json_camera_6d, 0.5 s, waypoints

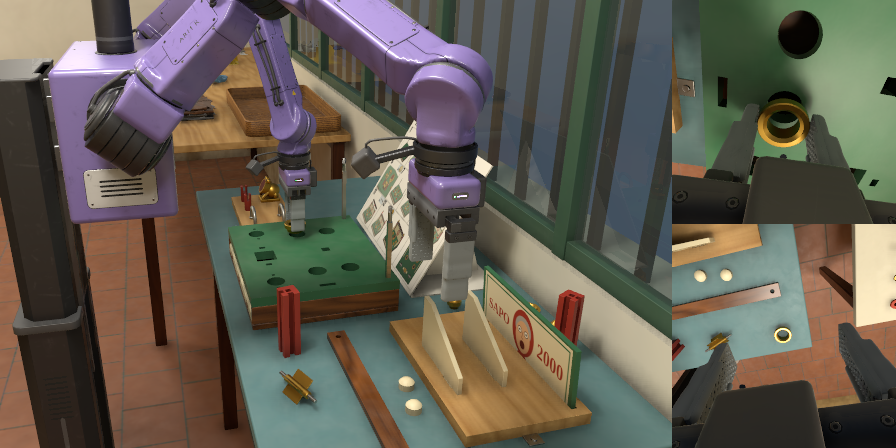R 117 52 792, 0 92 38, 24 37 -90, 94. L -88 -7 1459, 0 92 38, 26 37 -89, 45. Base. Camera 653, 0 -92 -38
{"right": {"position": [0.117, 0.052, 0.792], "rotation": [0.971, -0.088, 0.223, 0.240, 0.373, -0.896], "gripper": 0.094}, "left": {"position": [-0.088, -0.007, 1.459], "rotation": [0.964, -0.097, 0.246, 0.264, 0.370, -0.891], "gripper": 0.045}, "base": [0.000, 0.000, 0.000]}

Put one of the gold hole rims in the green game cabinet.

{"right": {"position": [0.118, 0.052, 0.792], "rotation": [0.971, -0.088, 0.222, 0.239, 0.373, -0.896], "gripper": 0.094}, "left": {"position": [-0.084, 0.000, 1.463], "rotation": [0.964, -0.097, 0.246, 0.264, 0.370, -0.891], "gripper": 0.035}, "base": [0.000, 0.000, -0.001]}
